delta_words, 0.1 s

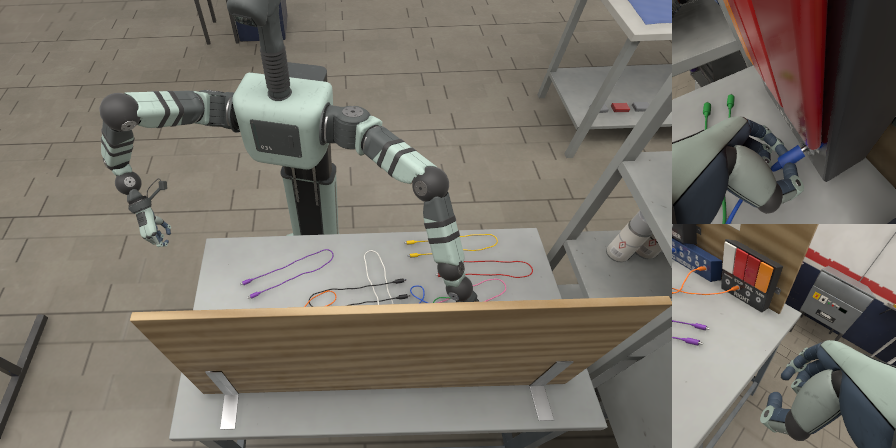R -543 1093 750, 42 91 1, 3 0 -100, 10, tips 14 24 91, 15 55 92, 5 37 63, -9 34 56. L 363 1215 448, -18 84 -51, -97 -22 -2, 2, tips 15 -30 90, 16 -51 92, 5 -38 52, -9 -37 46. Base. Camera 1247, -2 81 59, 100 3 0

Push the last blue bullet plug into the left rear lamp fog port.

R right 0 tipaway 0 open 1t500499500i500500500m500500501r500500500 L left 2 up 5 near 8 tipnear 2 ccw 1 close 2t501491496i501510495m500500501r500501501
